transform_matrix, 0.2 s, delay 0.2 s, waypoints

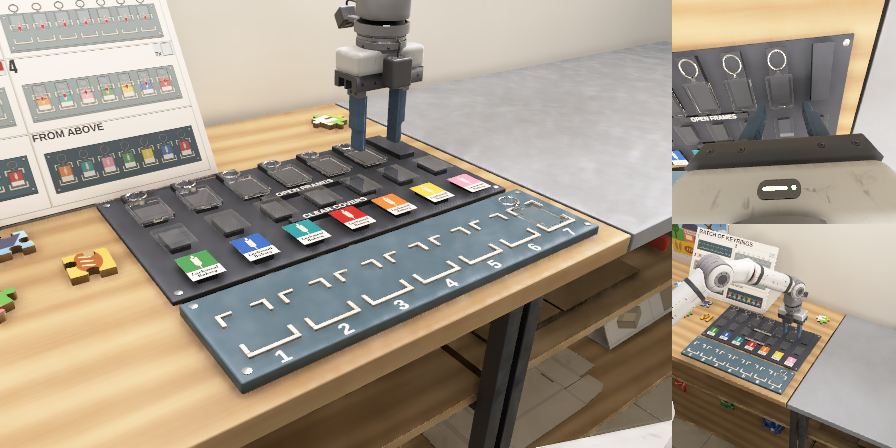R 738 -52 36, -1 -1 -100, 36 -93 0, 51. Camera 0 197 317, 85 -23 -47, -24 -97 2
matrix: 0.932 0.363 -0.006 0.738 0.363 -0.932 -0.005 -0.052 -0.008 0.003 -1.000 0.036; gripper: 0.051

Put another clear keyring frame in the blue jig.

matrix: 0.932 0.362 -0.002 0.750 0.362 -0.932 0.003 -0.044 0.000 -0.003 -1.000 0.028
